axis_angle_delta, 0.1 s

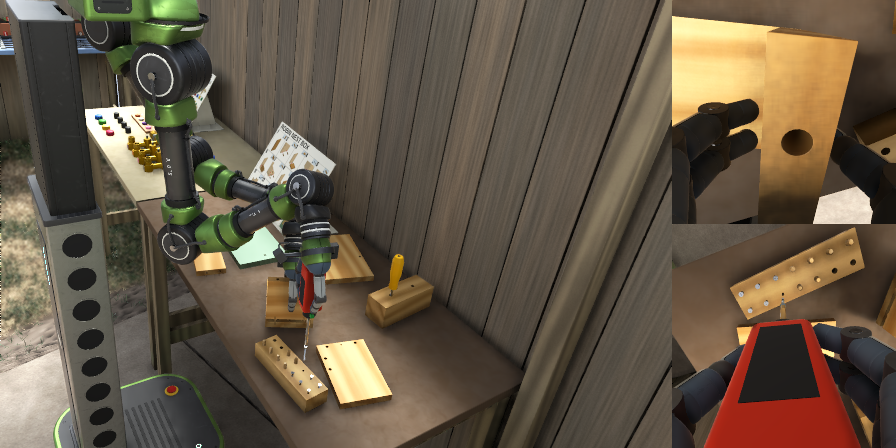R 258 -530 1093, 0 1 -100, 24 97 1, 35, tips 0 -27 145, 12 25 146, -12 26 146. L 331 -337 935, -1 0 -100, -48 -88 0, 34, tips 0 26 146, 12 -25 147, -12 -25 147. Base. Camera -261 -1284 1781, 52 70 -48, 83 -54 11

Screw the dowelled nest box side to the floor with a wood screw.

right position: 0.0 0.0 0.1; gripper: 2.0; thumb: 0.0 3.7 -1.7; index: 0.0 -3.3 -1.6; middle: 0.0 -3.3 -1.4
left position: 0.0 0.0 -2.2; rotation: -0.85 -0.49 0.19 0.2; thumb: 0.0 0.0 0.0; index: 0.0 0.0 0.0; middle: 0.0 0.0 0.0
